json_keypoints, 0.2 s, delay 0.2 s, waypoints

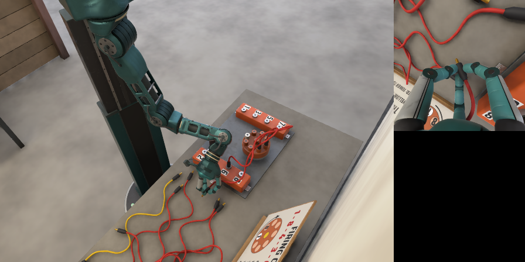R 418 76 64, 20 -29 -94, -15 94 -32, 12, tips 0 -13 153, 15 9 151, -11 7 150. Base. Camera 943 -224 1180, -56 31 -77, 56 83 -8
{"arm": {"points": [393.7, 110.1, 176.3, 420.1, 60.8, 69.0, 415.5, 90.9, 58.8], "thumb": [0.0, -12.8, 152.9], "index": [15.0, 8.7, 151.0], "middle": [-11.3, 6.5, 149.5]}, "base": [0.0, 0.0, 0.000]}

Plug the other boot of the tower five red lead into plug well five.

{"arm": {"points": [382.5, 89.6, 212.7, 419.6, 67.9, 100.2, 422.3, 87.7, 99.0], "thumb": [0.0, -3.5, 148.4], "index": [-4.2, -3.0, 138.9], "middle": [6.6, -3.4, 137.6]}, "base": [-0.2, 0.0, -0.001]}
